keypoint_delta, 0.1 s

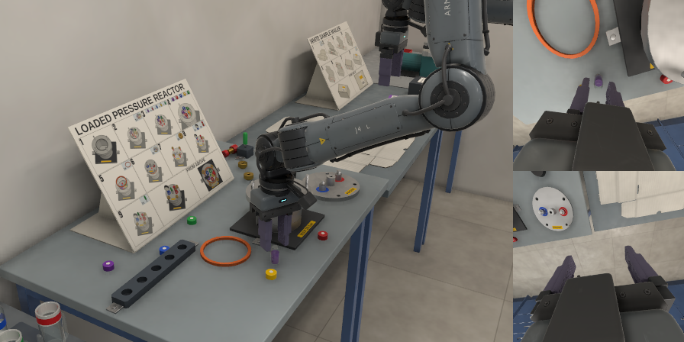R 359 410 1454, 0 100 0, 47 0 88, 94. L 44 636 996, 0 100 0, 86 0 51, 34. Base. Camera 1510, 0 43 90, 100 -1 0

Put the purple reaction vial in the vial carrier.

R500500500 L501507500 B500500500
